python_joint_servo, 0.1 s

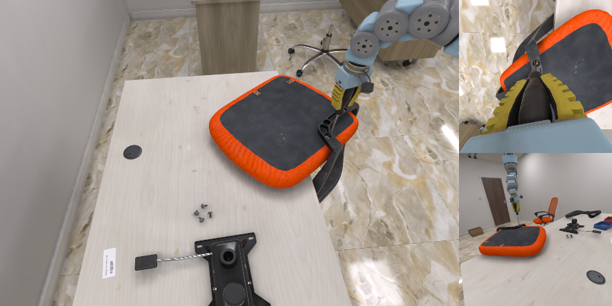R joints 2 21 2 10 2 -34 41, 787 -63 245, 1 0 -100, 72 69 0, 17. Torso joints 428. Base. Camera 839 695 854, 26 -57 -78, -92 -39 -2
arm.servo_j([0.037, 0.363, 0.040, 0.176, 0.037, -0.596, 0.710])
arm.gripper.move(0.017)
torso.move(0.428)
base.move(0.000, 0.000, 0.000)

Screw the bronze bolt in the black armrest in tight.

arm.servo_j([0.037, 0.368, 0.040, 0.169, 0.037, -0.593, 0.709])
arm.gripper.move(0.004)
